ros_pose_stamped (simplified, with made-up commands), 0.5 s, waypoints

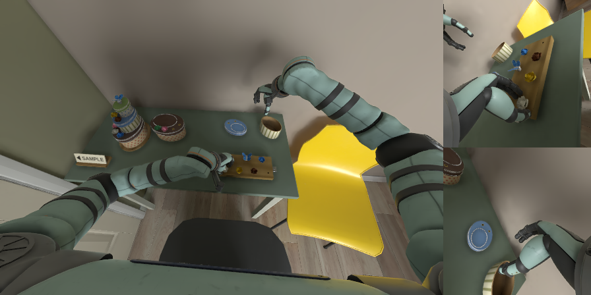R 582 -115 172, 1 0 -100, 91 43 0, 60, tips 13 3 105, 18 75 105, 3 76 105. L 375 13 35, 0 0 -100, -80 60 0, 32, tips 13 -17 105, 20 -61 105, 5 -62 105. Base. Head 4 51. Camera 126 5 569, 54 4 -84, 7 -100 -1
right_pose: {position: {x: 0.5818, y: -0.1147, z: 0.1723}, orientation: {x: 0.536, y: 0.844, z: 0.001, w: 0.003}}
right_gripper: {position: 0.0602}
right_thumb: {thumb_x: 0.0132, thumb_y: 0.0025, thumb_z: 0.1046}
right_index: {index_x: 0.0175, index_y: 0.0751, index_z: 0.1051}
right_middle: {middle_x: 0.0035, middle_y: 0.0756, middle_z: 0.1050}
left_pose: {position: {x: 0.3746, y: 0.0134, z: 0.0347}, orientation: {x: 0.446, y: -0.895, z: 0.002, w: 0.001}}
left_gripper: {position: 0.0324}
left_thumb: {thumb_x: 0.0129, thumb_y: -0.0167, thumb_z: 0.1047}
left_index: {index_x: 0.0201, index_y: -0.0611, index_z: 0.1051}
left_middle: {middle_x: 0.0051, middle_y: -0.0621, middle_z: 0.1049}
base: {forward: 0.0000, left: 0.0000, turn_left: 0.000}
head: {pan: 0.069, tilt: 0.882}

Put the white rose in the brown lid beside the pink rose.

right_pose: {position: {x: 0.5817, y: -0.1138, z: 0.1724}, orientation: {x: 0.536, y: 0.844, z: 0.000, w: 0.004}}
right_gripper: {position: 0.0606}
right_thumb: {thumb_x: 0.0138, thumb_y: 0.0025, thumb_z: 0.1046}
right_index: {index_x: 0.0175, index_y: 0.0753, index_z: 0.1051}
right_middle: {middle_x: 0.0035, middle_y: 0.0754, middle_z: 0.1051}
left_pose: {position: {x: 0.3747, y: 0.0135, z: 0.0348}, orientation: {x: 0.448, y: -0.894, z: 0.000, w: 0.001}}
left_gripper: {position: 0.0183}
left_thumb: {thumb_x: 0.0130, thumb_y: -0.0239, thumb_z: 0.1047}
left_index: {index_x: 0.0202, index_y: -0.0544, index_z: 0.1052}
left_middle: {middle_x: 0.0051, middle_y: -0.0558, middle_z: 0.1050}
